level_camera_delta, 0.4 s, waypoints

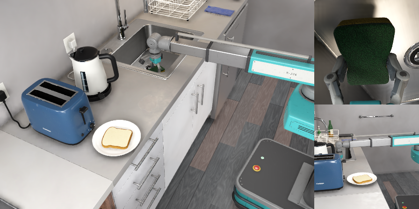R -48 1035 1448, 0 100 0, -62 0 78, 51. Camera 1872, -3 67 74, 100 4 0

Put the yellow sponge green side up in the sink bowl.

R500548500500499500499
